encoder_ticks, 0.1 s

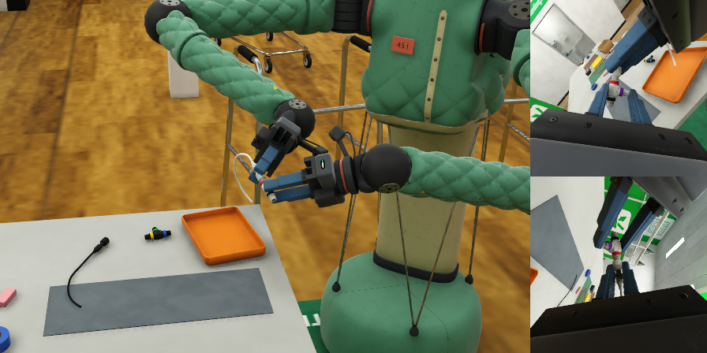R joints 93 37 -104 107 2 -63 -18, 933 -73 207, 98 10 -14, 8 49 87, 14. L joints 64 29 -58 85 103 -41 -94, 948 -33 184, 31 -90 -30, -62 4 -79, 35. Torso joints 576. Camera 2025 480 785, -81 -40 -43, -45 89 1
3111,2474,861,3269,2067,1332,1840,14,2778,2377,1388,3013,3215,1585,983,35,576

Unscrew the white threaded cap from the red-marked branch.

3119,2476,854,3272,2071,1332,1844,0,2780,2378,1386,3013,3211,1587,990,0,575
